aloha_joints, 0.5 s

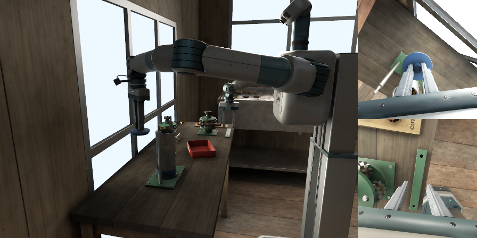R joints 95 101 -116 121 -102 72 -64, 327 -579 856, 0 0 -100, -100 8 0, 52. L joints 102 26 -104 78 -78 84 -90, 709 167 1037, 1 0 -100, 65 -76 0, 23. Torso joints 731. Base. Camera 353 1205 1323, 17 -96 -23, -98 -17 -1
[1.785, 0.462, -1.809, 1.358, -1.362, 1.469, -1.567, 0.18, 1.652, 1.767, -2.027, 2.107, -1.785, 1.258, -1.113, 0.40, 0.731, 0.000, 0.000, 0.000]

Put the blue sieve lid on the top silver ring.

[1.859, 0.554, -1.788, 1.732, -1.343, 1.473, -1.290, 0.10, 1.652, 1.766, -2.027, 2.106, -1.784, 1.259, -1.113, 0.40, 0.730, 0.000, 0.000, 0.000]
